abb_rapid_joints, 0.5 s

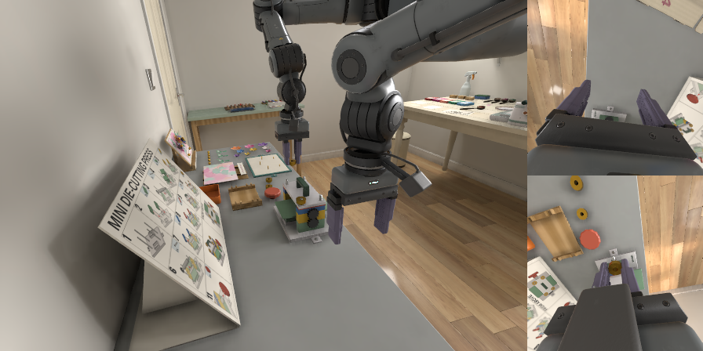R joints 95 25 -123 116 -60 -9 -88, 370 -122 145, 0 0 -100, -100 8 0, 24. L joints 88 51 -114 119 -68 -13 65, 374 251 147, 0 0 -100, 100 0 0, 83. Torso joints 600. Base. Camera 606 572 439, -18 -89 -42, -97 23 -7
T_ROB_R: MoveAbsJ [95.3,25.3,-122.9,115.9,-60.1,-8.6,-88.5], vmax, fine, tool0;
T_ROB_R: g_MoveTo 23.8;
T_ROB_L: MoveAbsJ [88.3,51.2,-114.2,118.7,-68.0,-12.8,65.0], vmax, fine, tool0;
T_ROB_L: g_MoveTo 83.2;
Set_torso [600.3];
Set_base [0.0,0.0,0.0];

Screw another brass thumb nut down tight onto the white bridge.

T_ROB_R: MoveAbsJ [98.1,5.5,-121.2,108.4,-58.4,-1.7,-128.0], vmax, fine, tool0;
T_ROB_R: g_MoveTo 13.6;
T_ROB_L: MoveAbsJ [88.4,51.3,-114.1,118.8,-68.1,-12.7,65.1], vmax, fine, tool0;
Set_torso [598.4];
